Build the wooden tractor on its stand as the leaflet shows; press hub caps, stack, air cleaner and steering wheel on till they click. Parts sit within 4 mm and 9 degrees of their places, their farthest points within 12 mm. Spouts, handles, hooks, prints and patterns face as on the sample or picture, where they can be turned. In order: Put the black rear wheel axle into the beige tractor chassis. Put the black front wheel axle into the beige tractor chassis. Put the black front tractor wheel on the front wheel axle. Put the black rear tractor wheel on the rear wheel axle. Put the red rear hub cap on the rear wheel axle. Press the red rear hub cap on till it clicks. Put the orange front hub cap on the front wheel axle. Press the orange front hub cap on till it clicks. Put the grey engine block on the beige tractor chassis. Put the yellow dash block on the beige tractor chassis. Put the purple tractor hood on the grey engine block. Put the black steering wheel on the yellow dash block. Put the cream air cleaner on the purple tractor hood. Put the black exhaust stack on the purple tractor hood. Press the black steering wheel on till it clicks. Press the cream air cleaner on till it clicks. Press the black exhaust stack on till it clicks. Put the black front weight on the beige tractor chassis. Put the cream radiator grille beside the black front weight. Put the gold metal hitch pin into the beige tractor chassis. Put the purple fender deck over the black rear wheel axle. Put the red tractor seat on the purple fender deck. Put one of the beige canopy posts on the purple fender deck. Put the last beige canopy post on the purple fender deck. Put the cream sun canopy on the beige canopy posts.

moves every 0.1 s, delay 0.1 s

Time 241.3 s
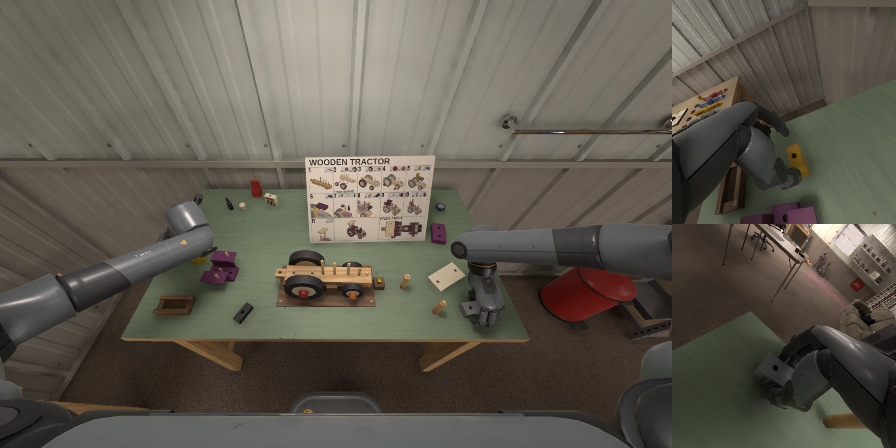C550 R603669314503600500518499402044t517517623i526578625m506578625r485579621e613554285 L381652353498597523599499516034t517488623i527419625m506456575r487460567e383576264 E500550

Rt500503500i500497500m500497500r500497500
Rt500509500i499492500m500492500r501492500
Rt500501500i500498500m500498500r501494500
Rt500508499i500496500m500498500r501494500
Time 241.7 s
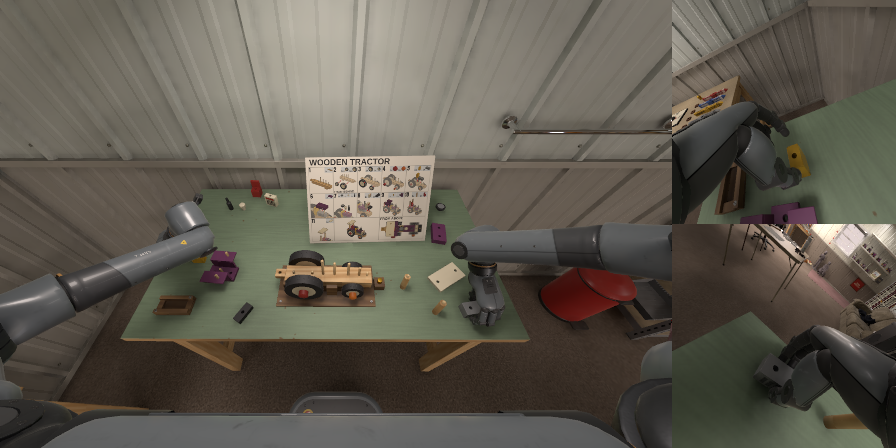C550 R603669314503600500518500402035t517521623i526573625m506573625r485573621e613554285 L381652353498597523599499516034t517488623i527419625m506456575r487460567e383576264 E500550

Rt501519496i499490498m500495499r500496500
Rt503530491i499484496m500491497
Rt503528491i499483496r500494499
Rt503529490i499482495m500491497
Rm500491498
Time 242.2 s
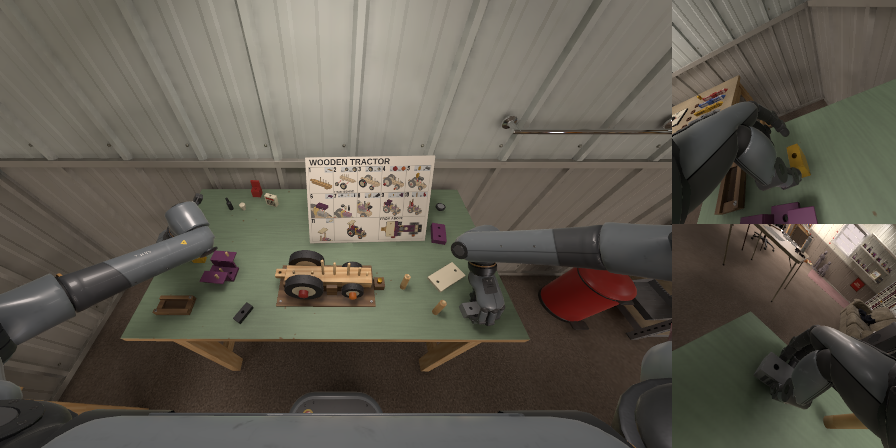C550 R603669314503600500518500402030t517525623i526572625m506572624r485571621e613554285 L381652353498597523599499516034t517488623i527419625m506456575r487460567e383576264 E500550

R500498500
R500495500r500494498
R499490500
R497486500
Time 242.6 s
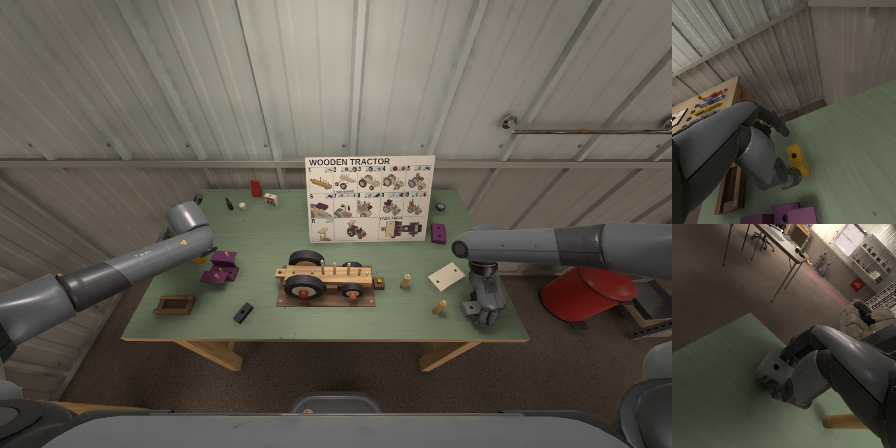C550 R603667314503600500518500402030t517525623i526572624m506571624r485570621e613553285 L381652353498597523599499516034t517488623i527419625m506456575r487460567e383576264 E500550

R490477502500501500500
R482468504
R475462505500501500500e501479498 Le500500500
R470458506500502500500e500478499
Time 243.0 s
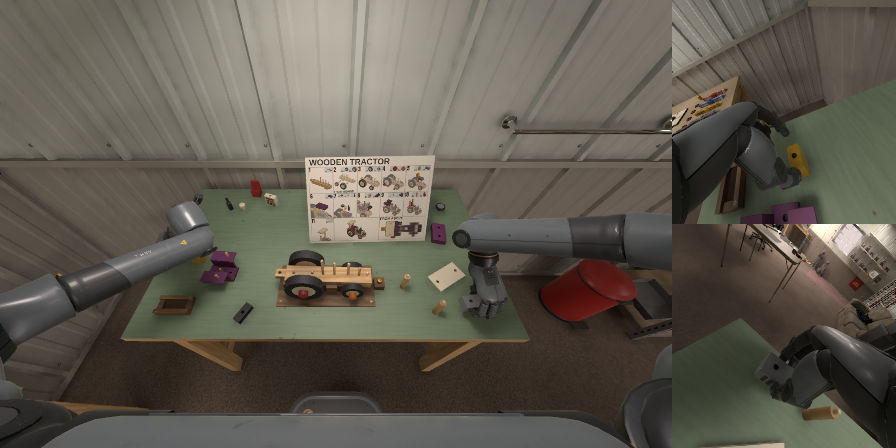C550 R597656316503600500517500401030t517525623i526572624m506571624r485570621e614548283 L381652353498597523599499516034t517488623i527419625m506456575r487460567e383576264 E500550

R470457506500502500500e499481500
R470458506500502500500e498484501
R469460506e497486502
R467462506499502501500e494488506
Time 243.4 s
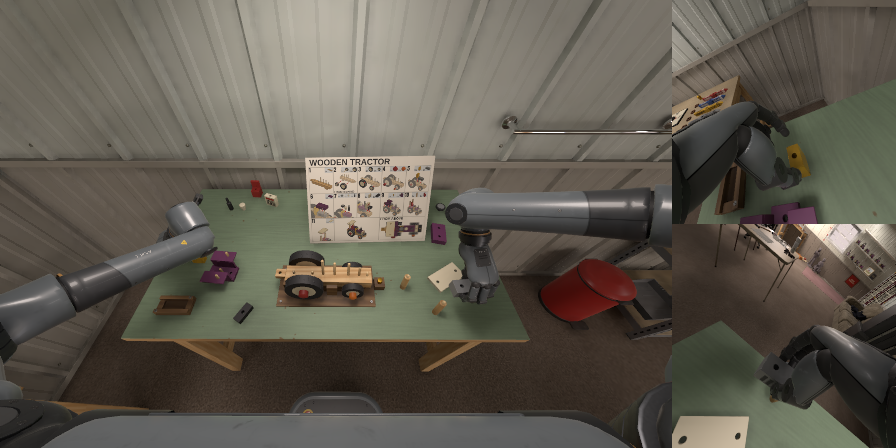C550 R584638318503600501514500401030t517525623i526572624m506571624r485570621e615540283 L381652354498597523599499516034t517488623i527419625m506456575r487460567e383576264 E500550

R464469507499502501500e491490510
R461477508500502500500e488495515
R458485509500502500500e484497519
R455492509500503501500
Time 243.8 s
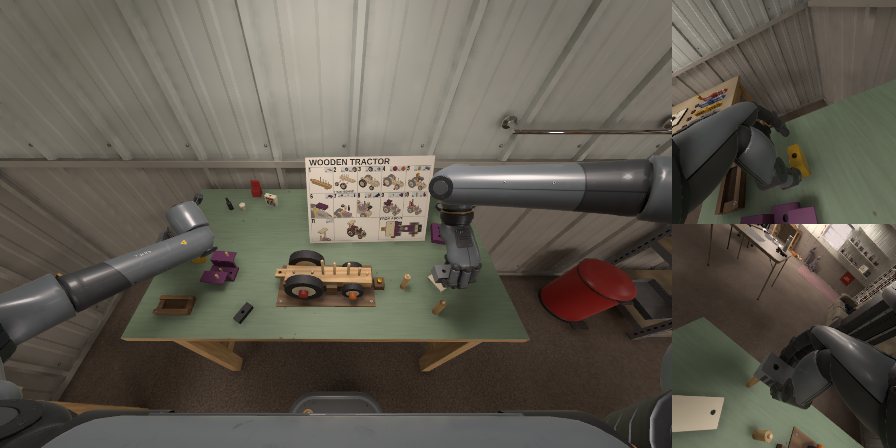C550 R566625322503600501511500401030t517525623i526572624m506571624r485570621e609535289 L381652354498597523599499516034t517488623i527419625m506456575r487460567e383576264 E500550

R452499509500503501500
R450504510500503500500
R449507510500503500500e468509528
R448508511500503501500
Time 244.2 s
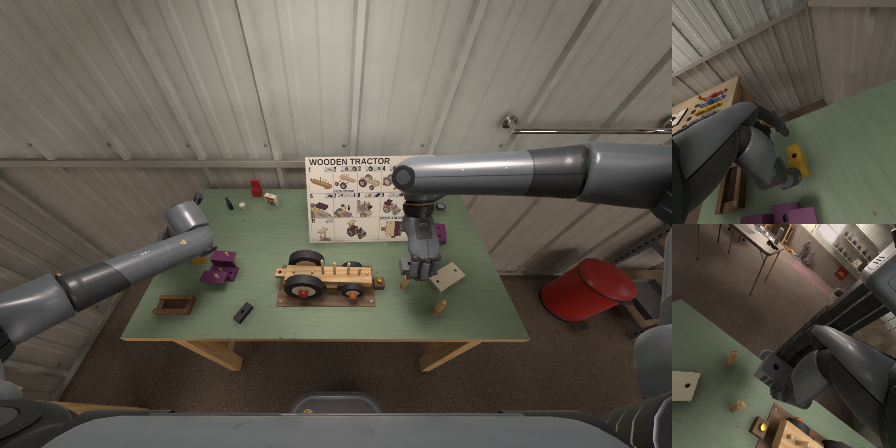C550 R548626325503600500507500400030t517525623i526572624m506571624r485570621e601537297 L381652353498597523599499516034t517488623i527419625m506456575r487460567e383576264 E500550

R448507510500503501500
R449507510500503501500
R449507510501503501500e462512519
R450507510e460510517
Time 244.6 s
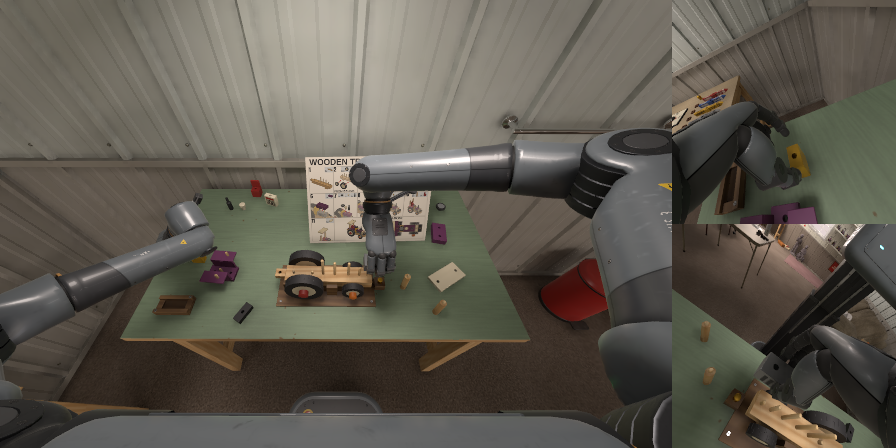C550 R526629329503600500502500400030t517525623i526572624m506571624r485570621e586543307 L381652353498597523599499516034t517488623i527419625m506456575r487460567e383576264 E500550

R455506509501502500500e463511512
R462505507500502500500e469511508
R474504505500502501500e477506505
R485502503e488502502
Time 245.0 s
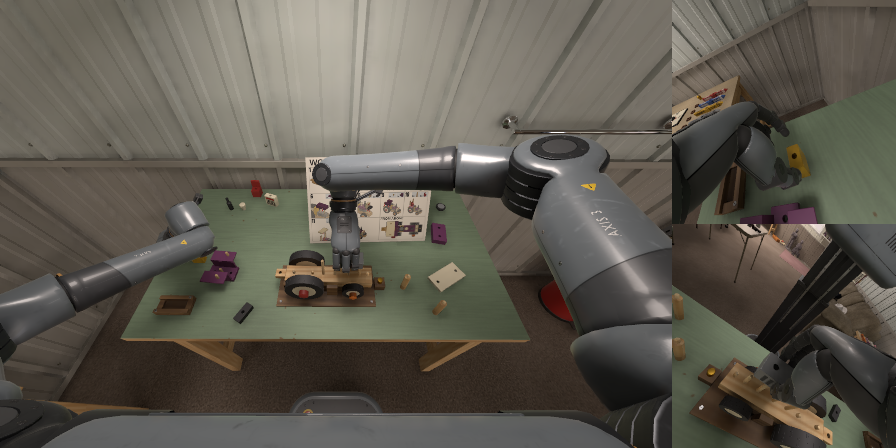C550 R506632333503600500499500400030t517525623i526572624m506571624r485570621e568549313 L381652354498597523599499516034t517488623i527419625m506456575r487460567e383576264 E500550

R494501501
hold
hold
hold
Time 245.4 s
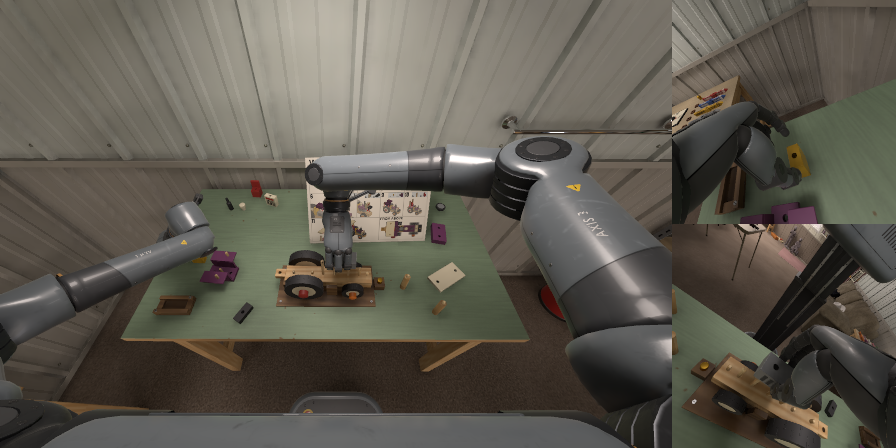C550 R504632333502600500499500400030t517525623i526572624m506571624r485570621e566549313 L381652353498597523599499516034t517488623i527419625m506456575r487460567e383576264 E500550

hold
R500500500
R500502500500499499500
R500504501499497499500
R500506501499497499500
R500508500500498499500
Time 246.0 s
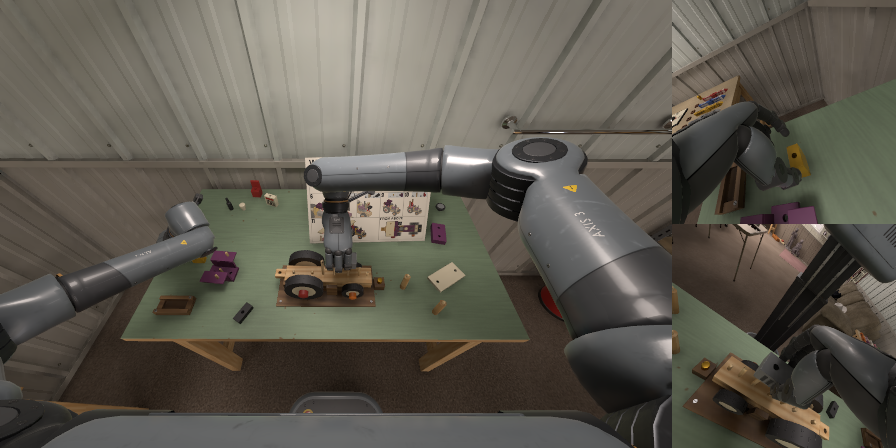C550 R504634333503600499501499400030t517525623i526572624m506571624r485570621e564550313 L381652354498597523599499516034t517488623i527419625m506456575r487460567e383576264 E500550

R501510500
R500514500
R500519500
R500522500
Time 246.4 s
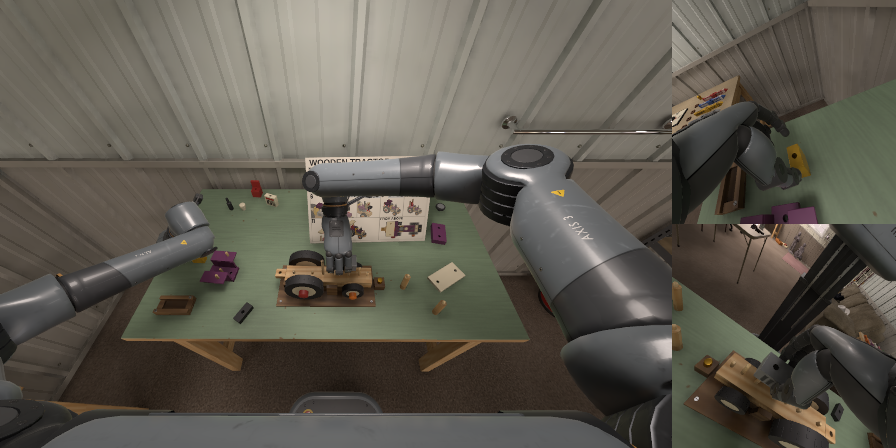C549 R504638334504600500502500400030t517525623i526572624m506571624r485570621e562554313 L381652354498597523599499516034t517488623i527419625m506456575r487460567e383576265 E500550

R500523500r500496499
R500522500
R500521500e493510499
R500517500e494507499
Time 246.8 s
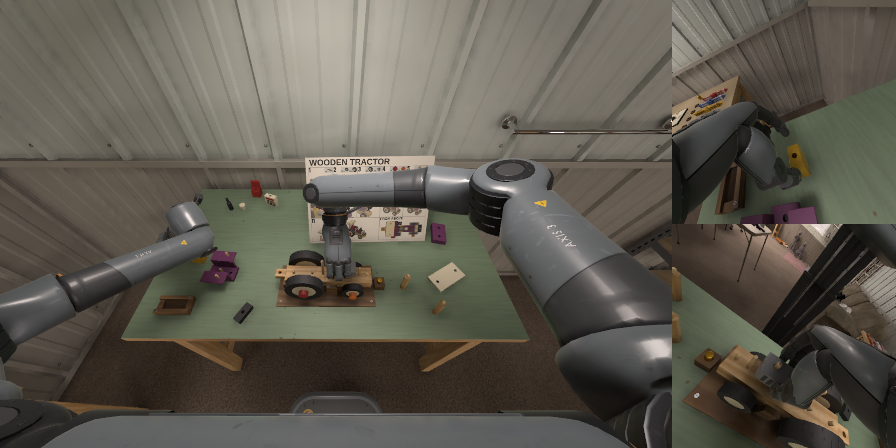C550 R504646334504600500502500400030t517525623i526572624m506571624r485570621e560559313 L381652354498597523599499516034t517488623i527419625m506456575r487460567e383576264 E500550

R500512500e495506500
hold
R500504500
hold
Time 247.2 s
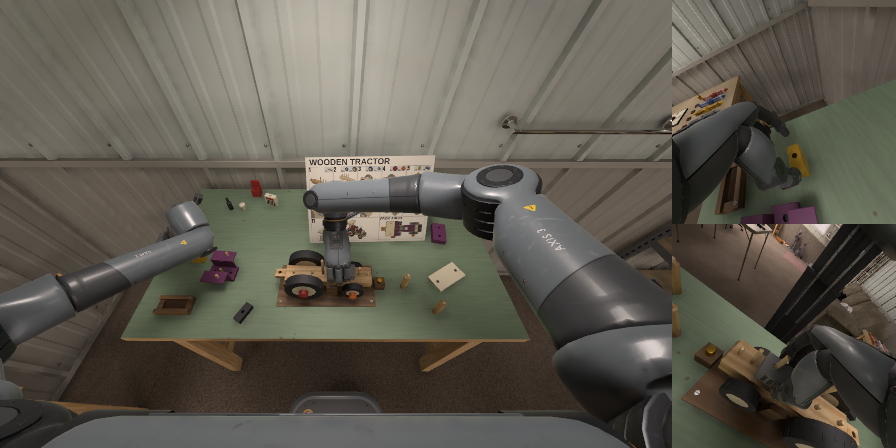C550 R504649334504600500502500400030t517525623i526572624m506571624r485570621e559559313 L381652354498597523599499516034t517488623i527419625m506456575r487460567e383576264 E500550

hold
hold
Rt501515496i499491498m500496499r500498500 L500502501
R500502500t499500500i500499500m500499500r500499500 L500504501500499500500
Rt500499500i500501500m500501500r500501500 L500508501
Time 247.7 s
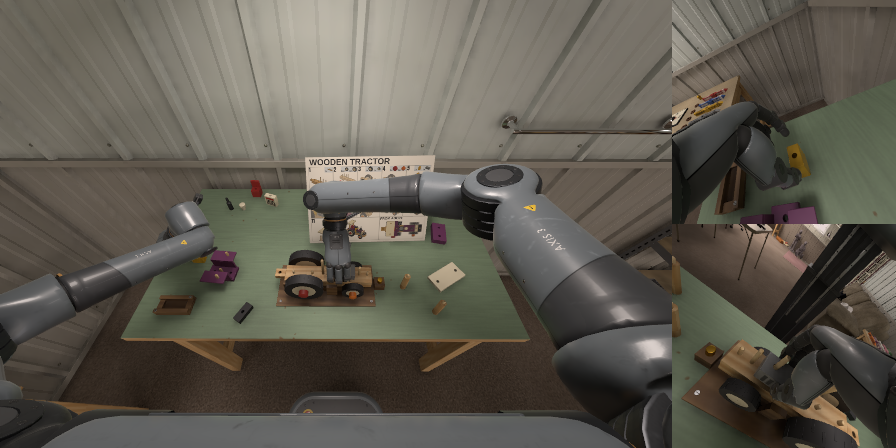C550 R504650334504600500502500400031t517524623i526572624m506571624r485570621e559559313 L381652354498597523599499516034t517488623i527419625m506456575r487460567e383576265 E500550

Rt500499500i500502500m500502500r500502500 L501512501500499500500t500497500i500503500
Rt500499500i500502500m500502500r500503500 L501515501t500495500i500505500m500500499r500500499
Rt500498500i500502500m500503500r500503500 L500515500t500498500i500502500
Rt500493500i500505500m500505500r500504500 L500512500
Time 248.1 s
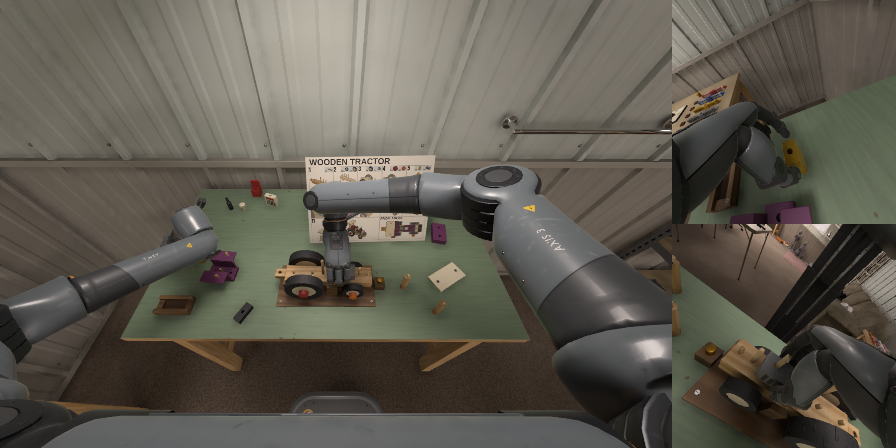C550 R504650333504600500502500400036t517522623i526575625m506574624r485573621e559560312 L381657354497597523599499517029t517485623i526423625m506456575r487459567e385579265 E500550

Rt500495500m500503500 L500508500
R500497500i500502500r500502500 Lm500500501r500500501
R500495500i500499500r500501500
R501488500r500501500
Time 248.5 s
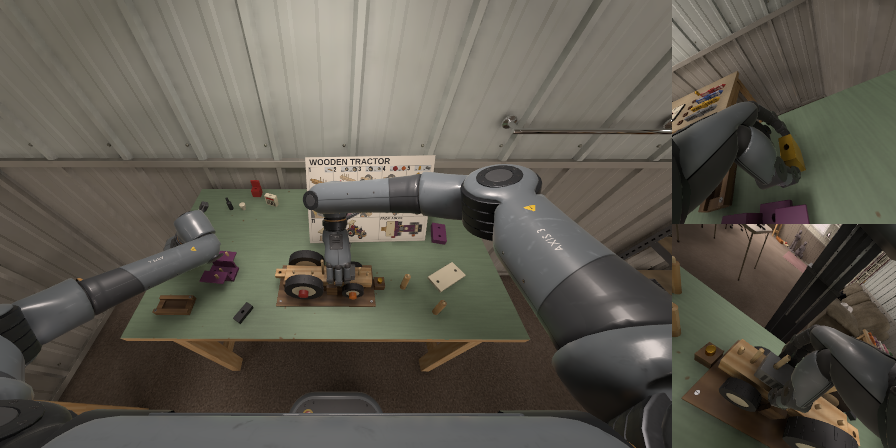C550 R504649334504600500502500400044t517517623i526578625m506577624r485576621e559559313 L381660354497597523599499517030t517485623i526422625m506456575r487460567e386581266 E500550

R501482499
R500481500
R499484500 L500500499
R500488500
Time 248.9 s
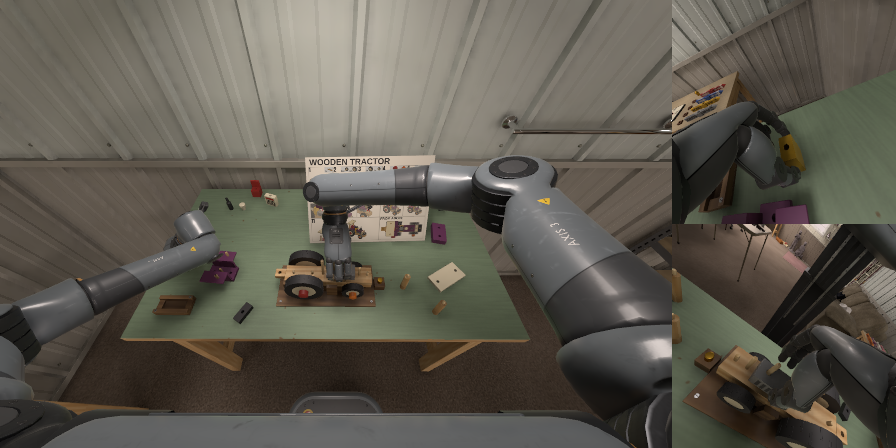C550 R504642333504600500502500400044t517517623i526577625m506577624r485577621e562555313 L381660354497597523599499517030t517486623i526422625m506456575r487460567e386581266 E500550

R500491500
R500495500e499495501
R500497500
hold
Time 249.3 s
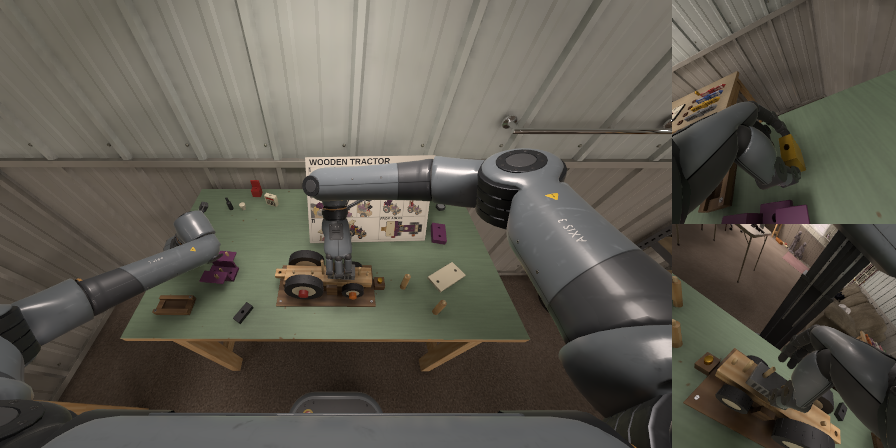C550 R504639333504600500502500400044t517517623i526577625m506577624r485577621e562553313 L381660354497597523599499517030t517486623i526422625m506456575r487460567e386581266 E500550

hold
Lt500497500i500503500
Lt500492500i499509500
Lt500499500i500503500
Lt500494500i499506499m500500499r500500499
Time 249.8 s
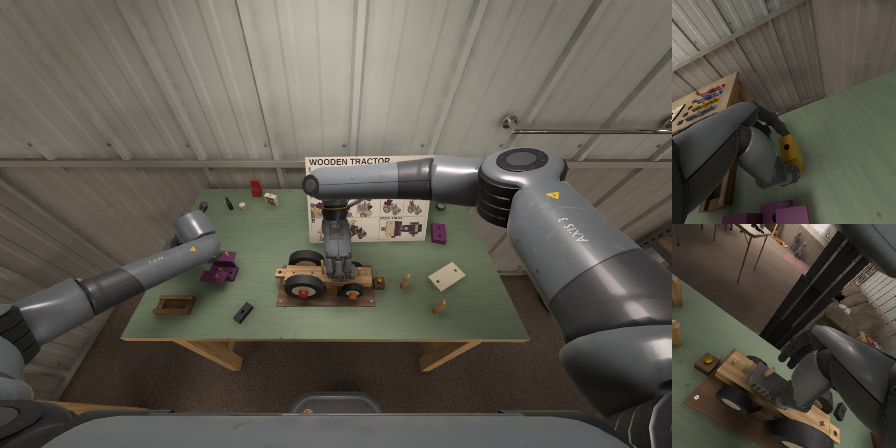C550 R504639333504600500502500400044t517517623i526577625m506577624r485577621e562553313 L381660354497597523599499517023t517481623i526427625m506456575r487460567e386581266 E500550

Lt501487498i499512497m500500497r500500497
Lt502479496i499519495
Lm500500497r500500497
Lt503480496i499519495m500500497r500500497
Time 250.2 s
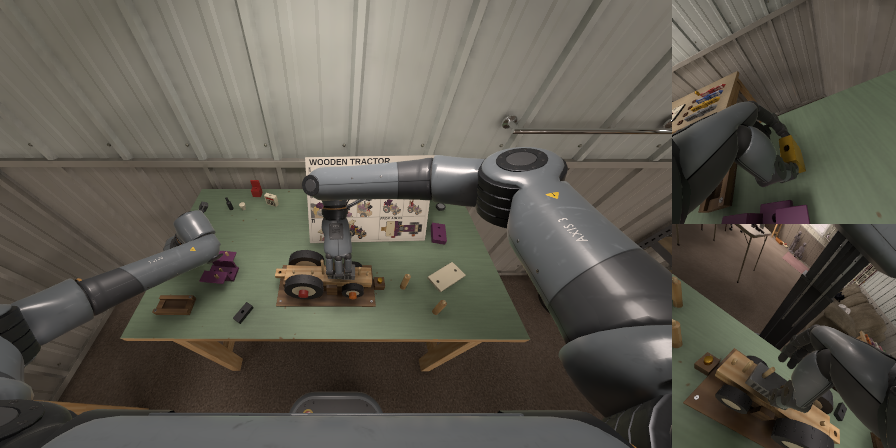C550 R504639333504600500502500400044t517517623i526577625m506577624r485577621e562553313 L381660354497597523599499517020t516479623i526429625m506456573r487459564e386581266 E500550

R501499500 L500499500m500500497r500500497
R504496501500502500500 L500498500m500500497r500500497
R507493501500505500500 L500495500
R514487503500510500500 L502490500m500500497r500500497e497492501
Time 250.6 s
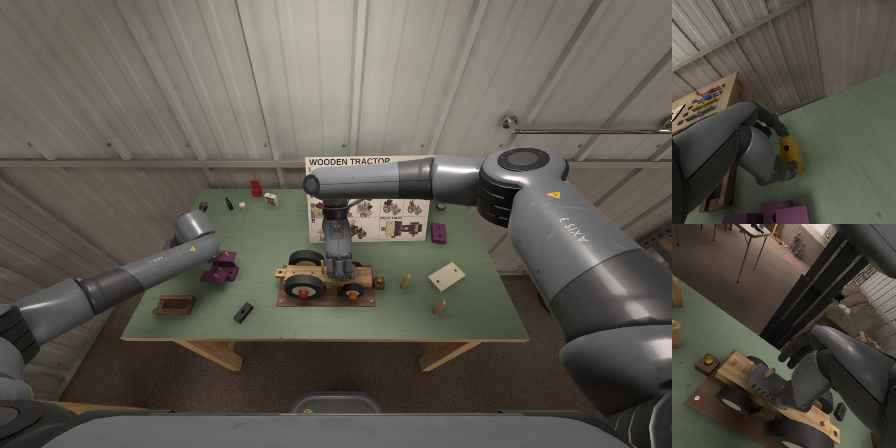C550 R505638334504600500501500400044t517517623i526577625m506577624r485577621e563553313 L381660354497597523599499517020t515478624i526429625m506456569r487459561e386580266 E500550

R520481504500515501500 L505484499500502501500
R524477504500517501500 L514475497500506500500m500500497r500499498
R526476504500518500500 L524468494500510500500
R525475504500518500500e531482489 L531462493500513500500m500499498r500499499e493491494
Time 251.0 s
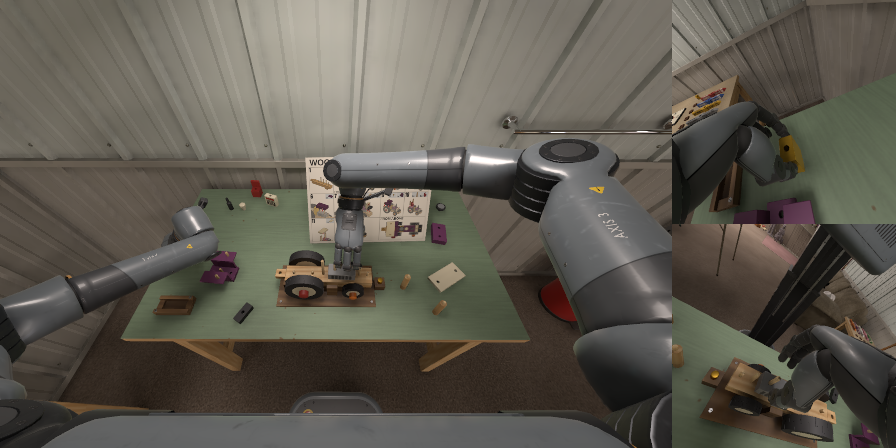C550 R513631335503600499482500402044t517517623i526577625m506577624r485577621e574548311 L384654353498597523599499513020t515478624i526429625m506456566r487459558e384577264 E500550

R525477504500518501500e530482487 L535461492499515500500e490480493
R525480505500518501500 L536460492500516500500e490474496
R525484506499518500500 L536460492500517500500
R525489505499518500500 L538465492500517499500
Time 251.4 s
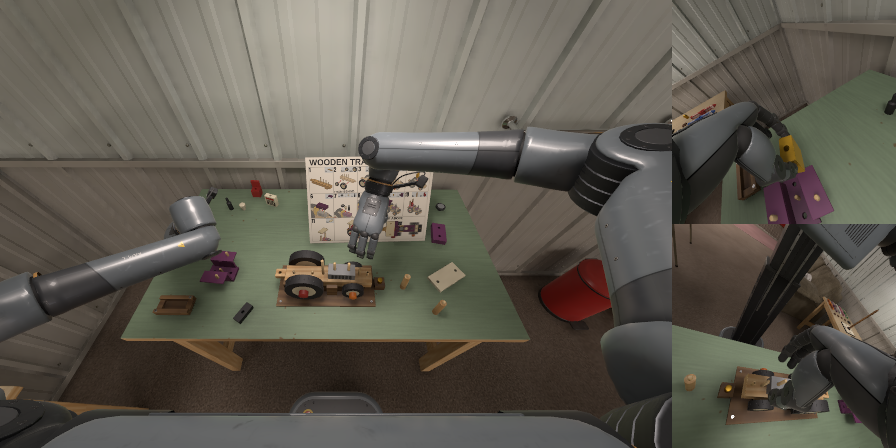C550 R523622337502600499456500410044t517517623i526577625m506577624r485577621e588541306 L399637351502597523600499492020t515478624i526429625m506455564r487458557e379568261 E500550

R525494504500518500500 L538470493500517499500t505481495m500500499r500499499
R525499505500519500500 L539476493499517500500
R525502505500518500500e520494483 L540482492499517500500
R525504505501518500500 L542490492500518500500
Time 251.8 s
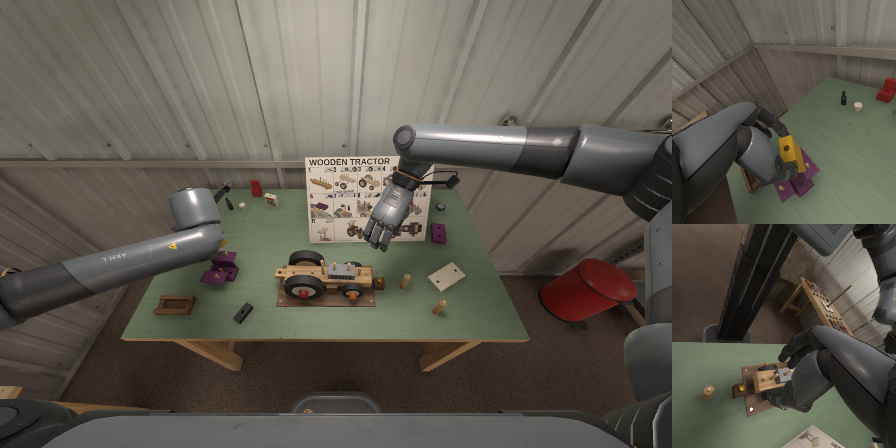C550 R534619340502600498433500425044t517517623i526577625m506577624r485577621e598538299 L415624348508597521594499467020t516478623i526429625m506455563r486457556e377563260 E500550

R525504505501518501500 L543495492500519499500e502502505
R525504504500518501500 L543498492500519499500e504503508
R525504505500518500500 L543499491500519500500
R525505505500518500500 L543500491500519500500
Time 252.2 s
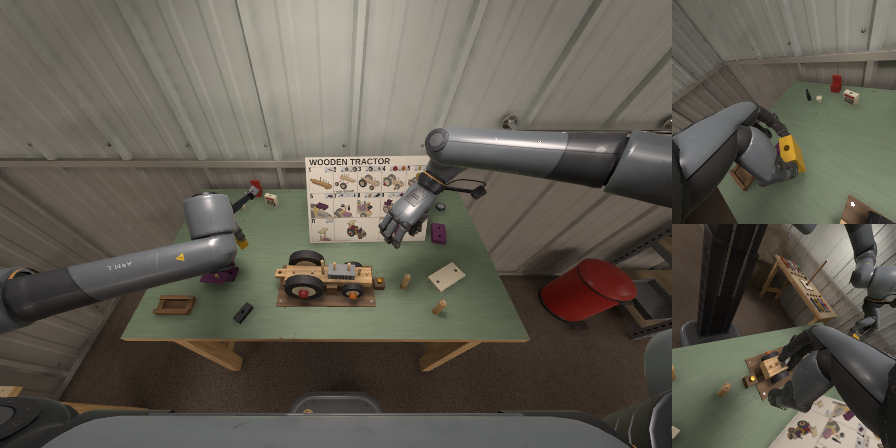C550 R544620342500600498416499446044t517517623i526577625m506577624r485577621e606537292 L434621344514597518582499443020t516478623i526429625m506455563r486457556e379564263 E500550

R525505505501518500500 L543500492500519499500
R525505504501518500500 L543500492500519499500
R524504504500518500500 L543500491500519500500
R524504505500518500500 L544499491500519500500e511509516
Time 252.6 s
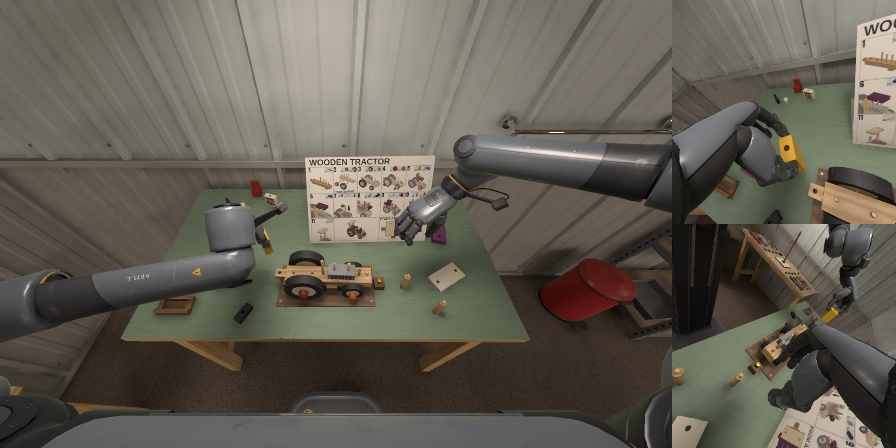C550 R555622344500600499404500471044t517517623i526577625m506577624r485577621e613536284 L453621341519597513562499422020t516478623i526429625m506455563r486457556e382569267 E500550

R525505505501518500500 L544500491500519500500e512508517
R525505505501518500500 L543500492500519499500e513508516
R525504504500518500500 L543500492499519499500
R525504504500518500500 L539499493500517500500
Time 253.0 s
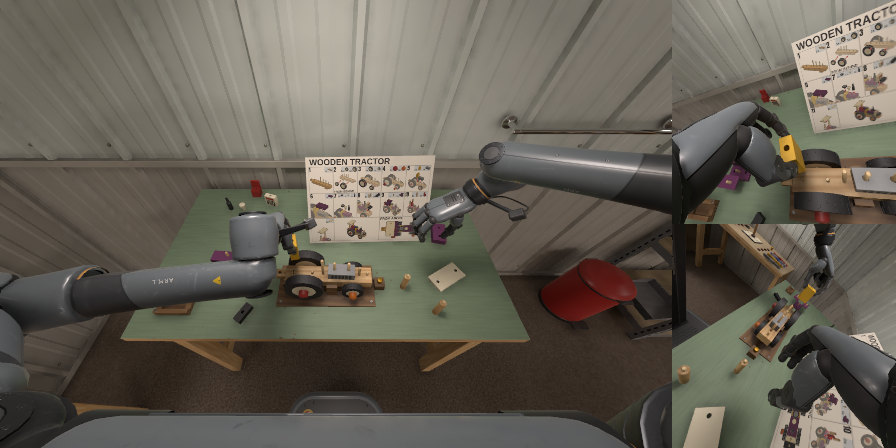C550 R565624346500600499400500498044t517517623i526577625m506577624r485577621e617535278 L472621337521597507538499408020t516478623i526429625m506455563r486457556e387573274 E500550

R524504504501518500500e506495487 L533499494500514500500
R521504504501516500500 L523500495500510499500
R518503504500513500500 L514500497500506499500
R513503502500509499500 L506500499500503500500
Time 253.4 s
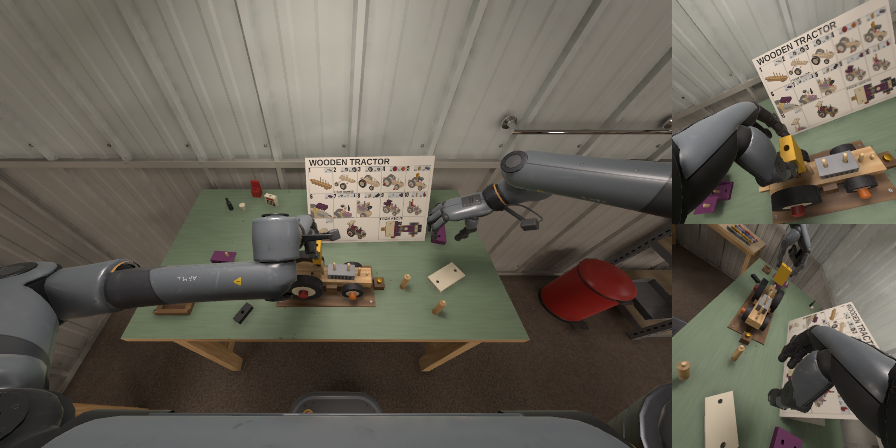C550 R575626348499600500403499523044t517517623i526577625m506577624r485577621e619534272 L486621334522597502518498402020t516478623i526429625m506455563r486457556e393577280 E500550

R507501501500506499500 L501500500500501500500
hold
R501500501
hold
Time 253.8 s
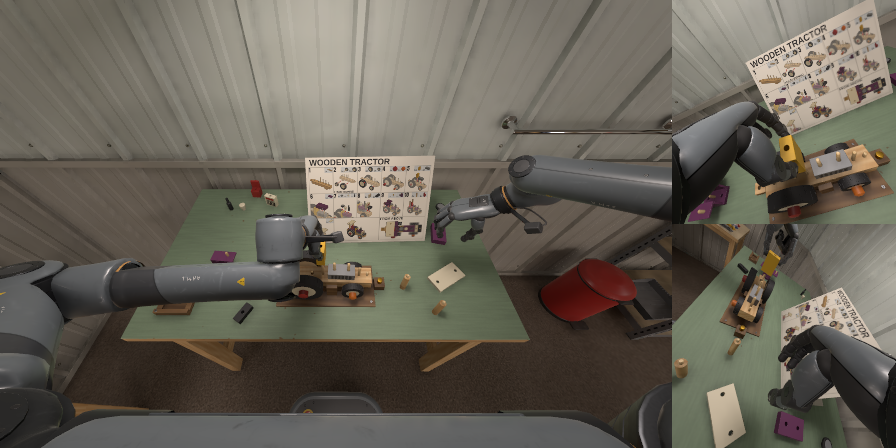C550 R579627349500600499406500533044t517517623i526577625m506577624r485577621e620534271 L488621334522597502515498401020t516478623i526429625m506455563r486457556e394577281 E500550

R500500500
hold
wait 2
L500502500499499500500
L500504500499498500500
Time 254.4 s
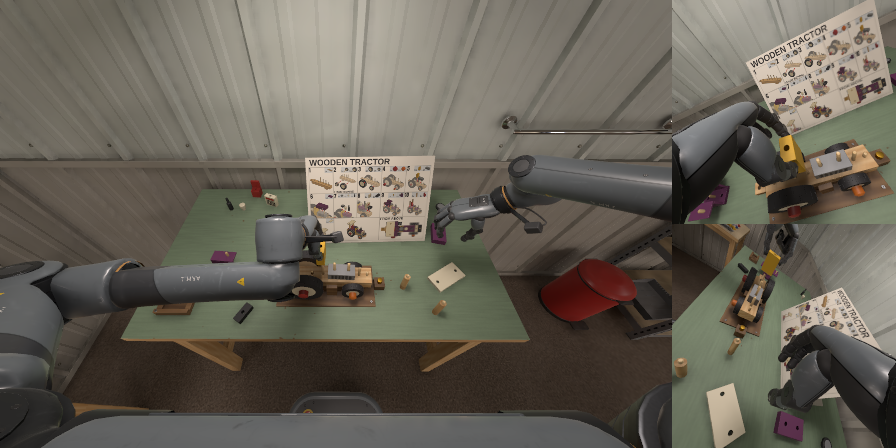C550 R579627349500600499406500533044t517517623i526577625m506577624r485577621e620534271 L488622334522597501515498401020t516478623i526429625m506455563r486457556e394577281 E500550

L501506500499497500500
L501508499
L501510499500499500500
L500513500
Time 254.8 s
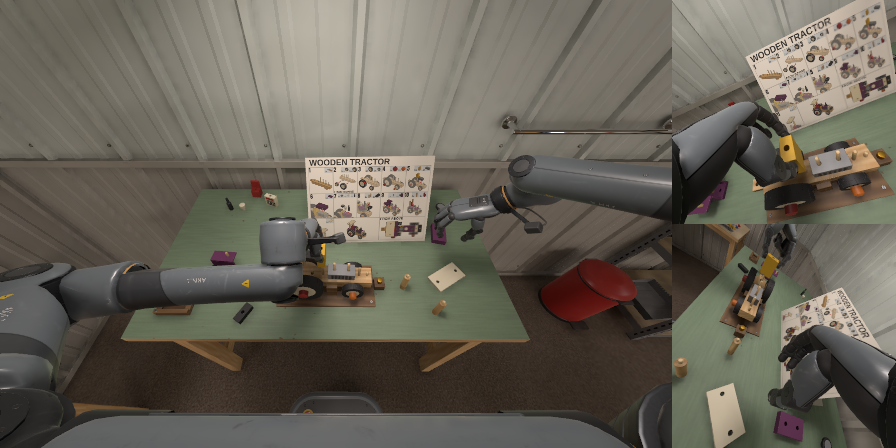C550 R579627349500600499406500533044t517517623i526577625m506577624r485577621e620534271 L488625334522597501518497402020t516478623i526429625m506455563r486457556e395579281 E500550

L499518500
L499521499e500505497
L499523499
L499524500
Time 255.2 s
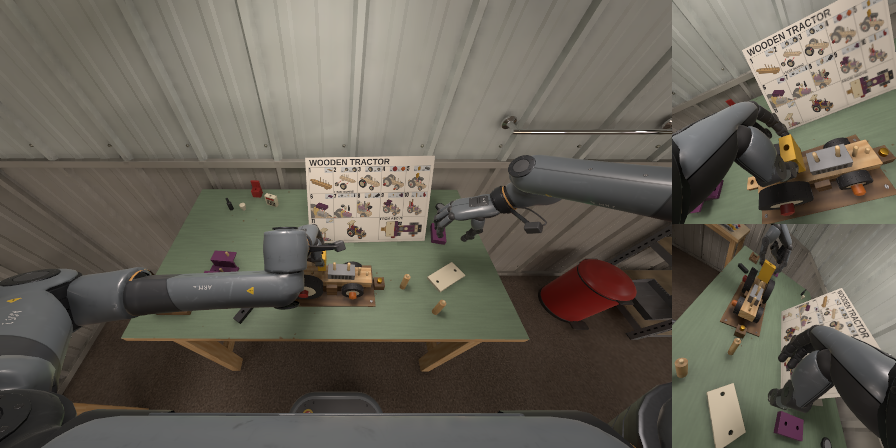C550 R579627349500600499406500533044t517517623i526577625m506577624r485577621e620534271 L488631334522597502518498402020t517478623i526429625m506455563r486457556e395582280 E500550

L500524500
L500523499
L499521499
L499517500
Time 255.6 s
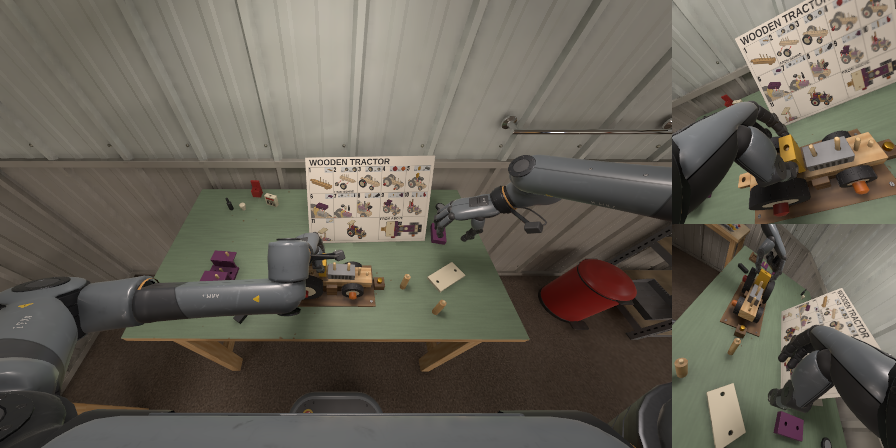C549 R579627349500600499406500533044t517517623i526577625m506577624r485577621e620534271 L488638334522597502518498402020t517478623i526429625m506455563r486457556e396584279 E500550

L500513500
hold
hold
hold
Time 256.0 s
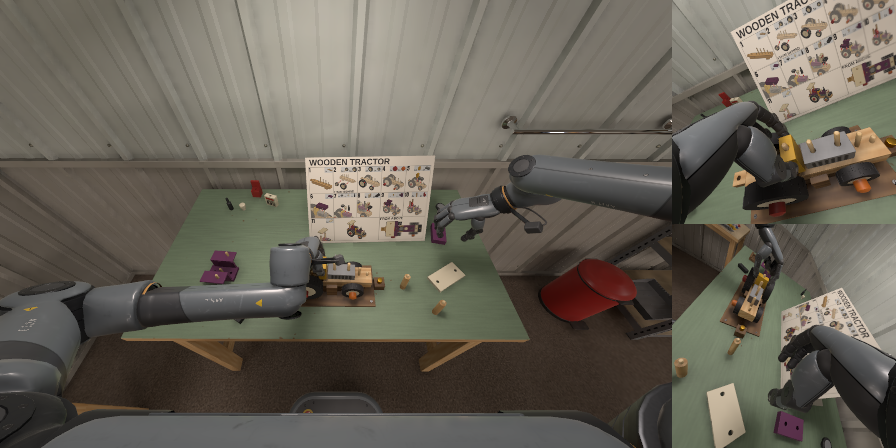C550 R579627349500600499406500533044t517517623i526577625m506577624r485577621e620534271 L488642334522597502518498402020t517478623i526429625m506455563r486457556e397586278 E500550

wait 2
L499504500
hold
L500504500
L500504500
L500505500
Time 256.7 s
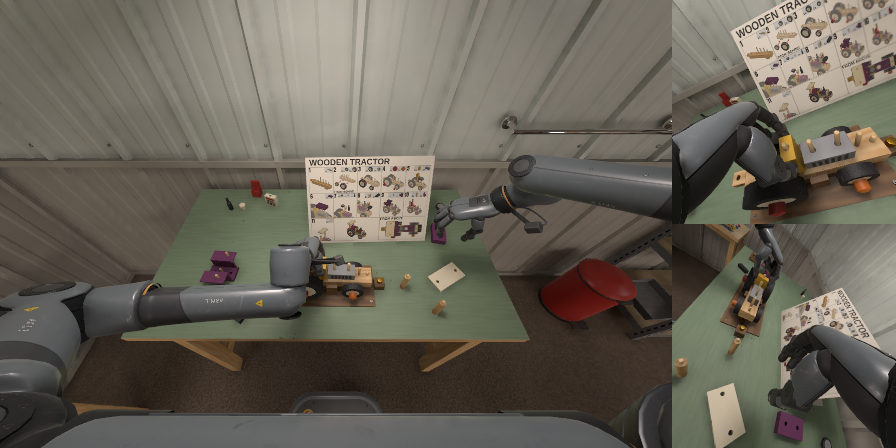C550 R579627349500600499406500533044t517517623i526577625m506577624r485577621e620534271 L488642334522597502518498402020t516478623i526429625m506455563r486457556e397586278 E500550

hold
hold
L499504500
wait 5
Lt502490499i499510498
Lt501500500i500501500
Lt500501500i500499500
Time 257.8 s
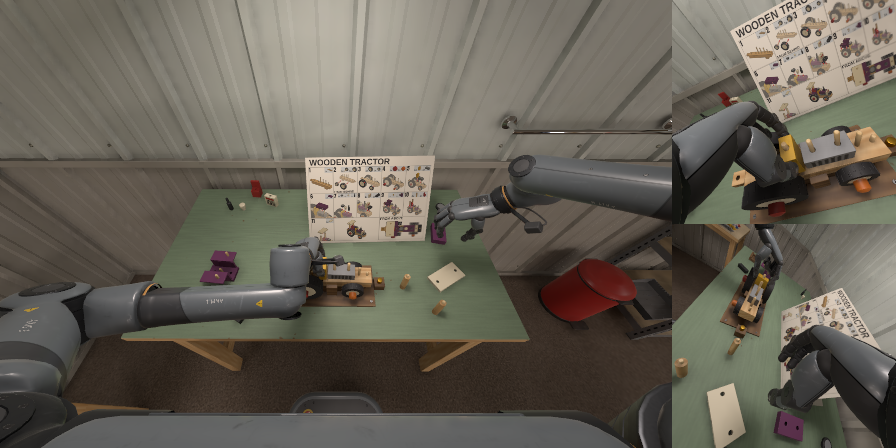C550 R579627349500600499406500533044t517517623i526577625m506577624r485577621e620534271 L488643334523597502518498402021t517479623i526428625m506455563r486457556e397586278 E500550

L500503499t500501500i500498500
Lt500502500i500498500
L500499500t500502500i500498500
Lt500503500i500497500
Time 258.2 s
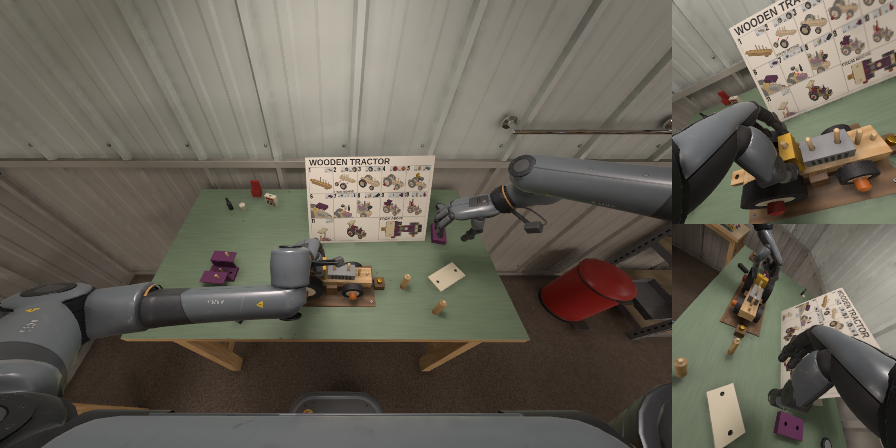C550 R579627349500600499406500533044t517517623i526577625m506577624r485577621e620534271 L488643334522597501518497402025t517482623i526425625m506455563r486457556e397586277 E500550

Li500498500m500500501r500500501
L500498500t500502500m500501505r500501505
L500495500m500500506r500503506
L500488500m500500506r500502507e497493504
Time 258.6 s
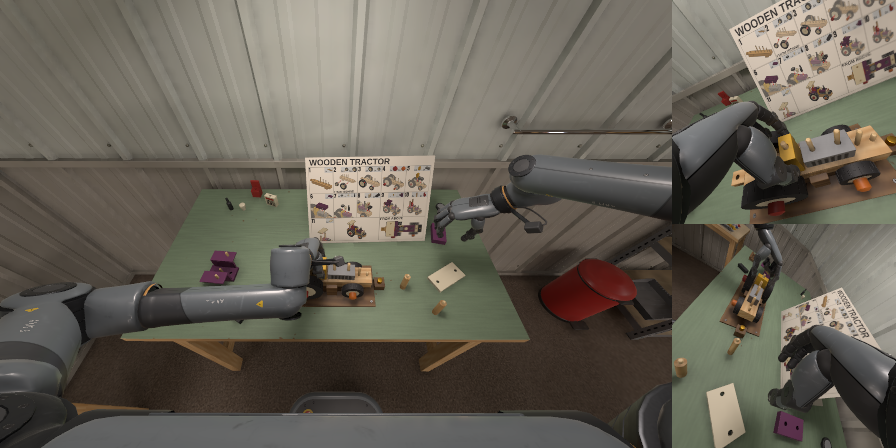C550 R579627349500600499406500533044t517517623i526577625m506577624r485577621e620534271 L488643334522597501518497402028t517484623i526423625m506456566r487458559e397586277 E500550

L500481500m500500506r500501505e497490505
L500478499m500501505r500500504e497491504
L500479499e497492503
L499482500m500500502e498493503
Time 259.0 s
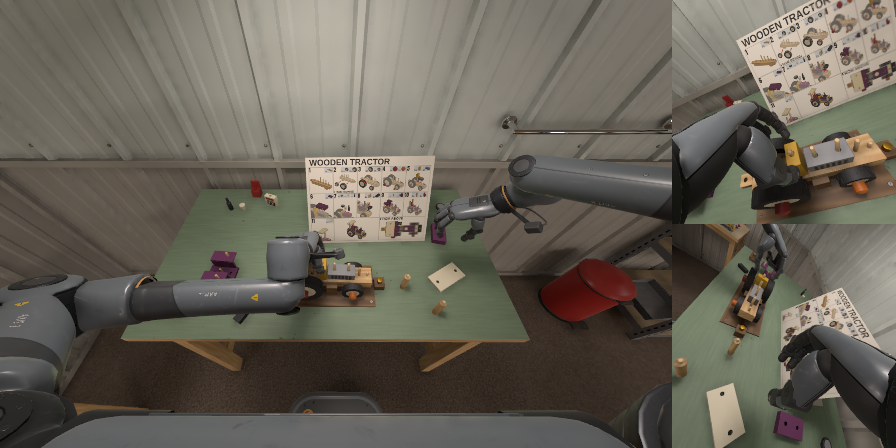C550 R579627349500600499406500533044t517517623i526577625m506577624r485577621e620534271 L488634334522597501519497402028t516484623i526423625m506456574r487460566e395582279 E500550

L500484500m500500501e498494503
L500490500
L500493500
hold
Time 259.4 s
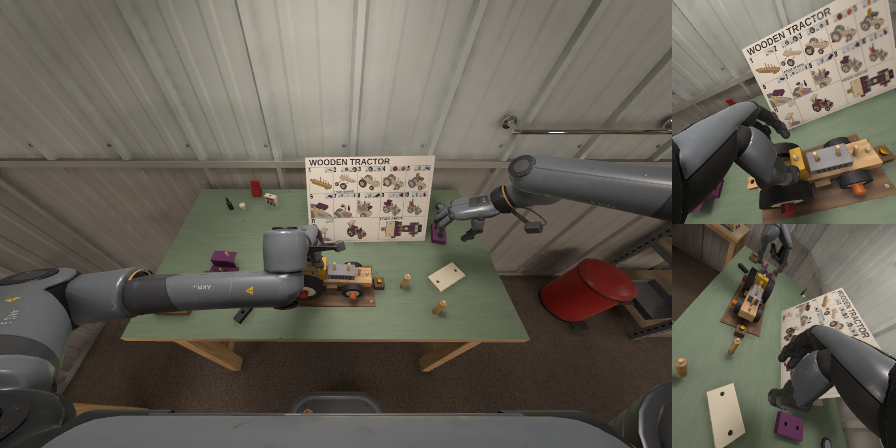C550 R579627349500600499406500533044t517517623i526577625m506577624r485577621e620534271 L488629334522597501518497402028t516484623i526423625m506456575r487460566e395581280 E500550

hold
hold
B504500500
B516500500
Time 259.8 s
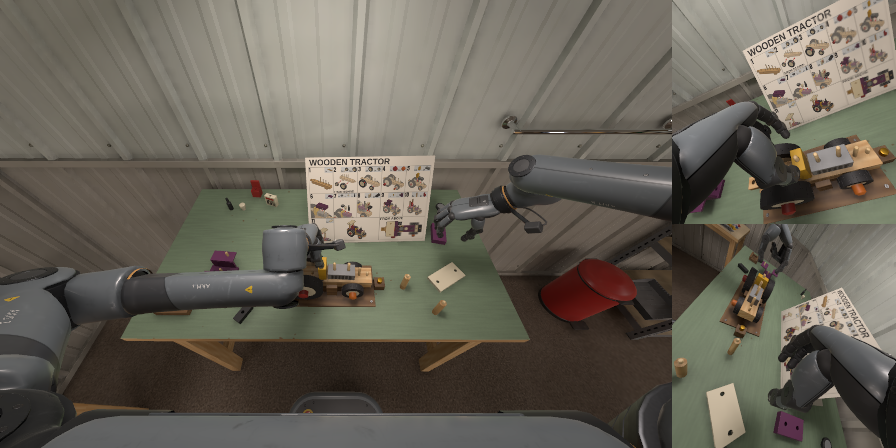C550 R579627349500600499406500533044t517517623i526577625m506577624r485577621e620534271 L488628334522597501518497402028t516484623i526423625m506456575r487460566e395580280 E500550

B532500500
B543500500
B547500500
B543500500
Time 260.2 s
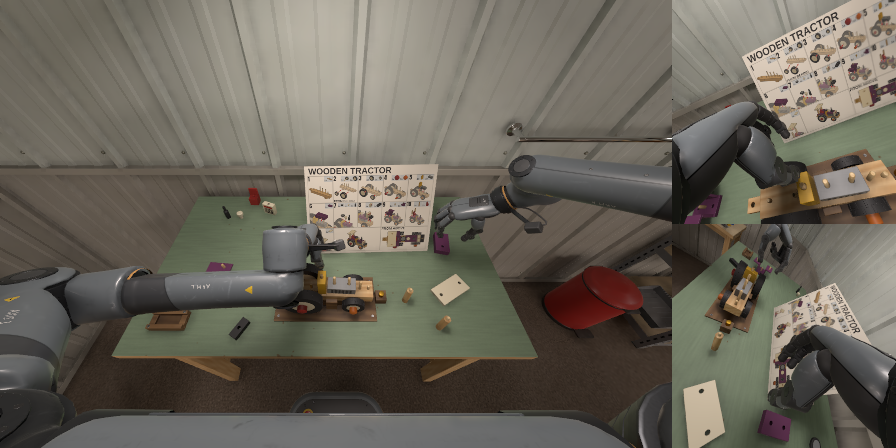C550 R579627349500600499406500533044t517517623i526577625m506577624r485577621e620534270 L488629334522597501519497402028t516484623i526423625m506456575r487460566e395580280 E500550

B531500500
B514500499
hold
hold
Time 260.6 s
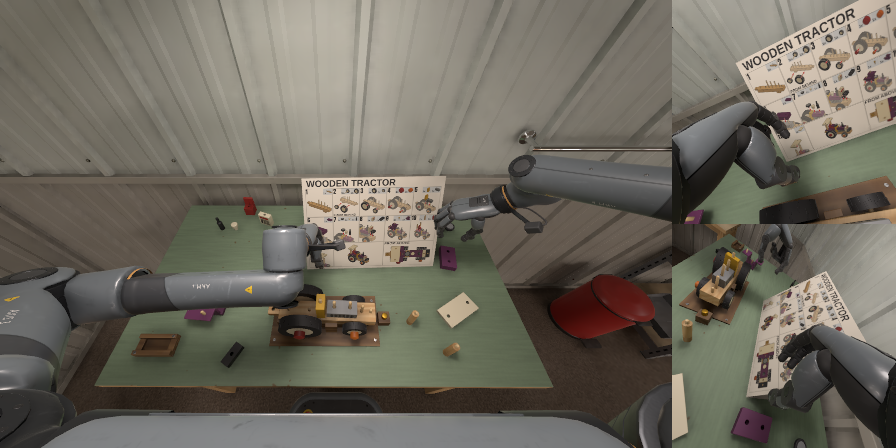C550 R579628348500600499406501533044t517517623i526577625m506577624r485577621e620533268 L488629333522597501518496402028t516484623i526423625m506456575r487460566e395580277 E500550

hold
hold
hold
R500502504500500500500
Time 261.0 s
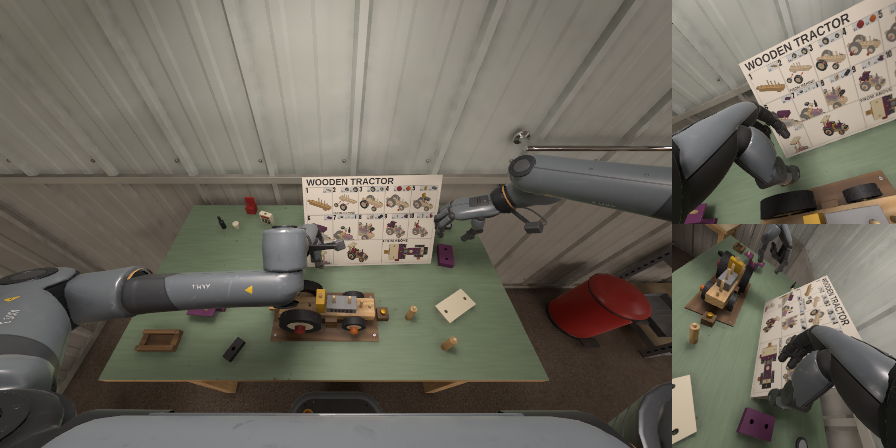C549 R580627349500600500406500533044t517517623i526577625m506577624r485577621e620534271 L488628334522597502519497402028t516484623i526423625m506456575r487460566e395580281 E500550

hold
hold
hold
hold
